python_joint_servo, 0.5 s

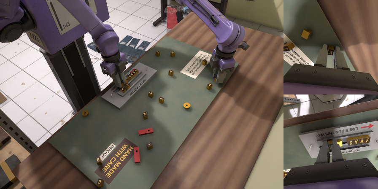R joints 148 -11 33 124 -30 -25 71, 373 -47 56, 12 0 -99, -3 100 0, 13. L joints 90 17 66 38 -44 -90 -84, 673 227 34, 0 0 -100, 77 -64 0, 22. Torso joints 713. Camera 871 -423 687, -46 46 -76, 76 64 -8
right.servo_j([2.583, -0.189, 0.580, 2.162, -0.516, -0.437, 1.239])
right.gripper.move(0.013)
left.servo_j([1.570, 0.293, 1.153, 0.660, -0.768, -1.573, -1.474])
left.gripper.move(0.022)
torso.move(0.713)

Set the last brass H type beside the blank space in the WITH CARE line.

right.servo_j([2.462, -0.122, 0.599, 2.053, -0.434, -0.607, 1.196])
right.gripper.move(0.006)
left.servo_j([1.570, 0.291, 1.154, 0.655, -0.766, -1.574, -1.476])
